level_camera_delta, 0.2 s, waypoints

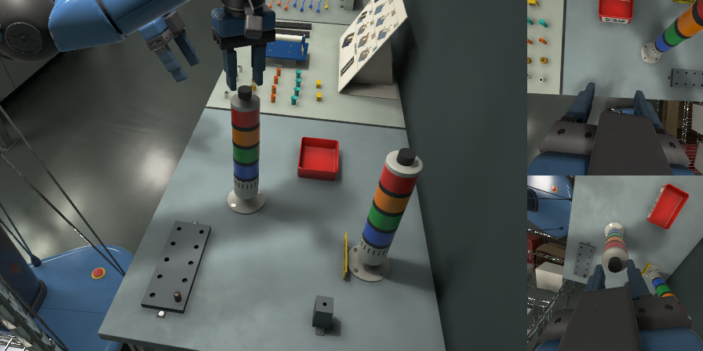R -27 360 631, 1 100 0, 92 -1 38, 40. L -167 439 818, 46 88 -12, -26 0 -97, 68. Base. Camera 1503, 2 69 72, 100 -2 0

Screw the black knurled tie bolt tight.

R500519499500500500500 L500500500 B500500500
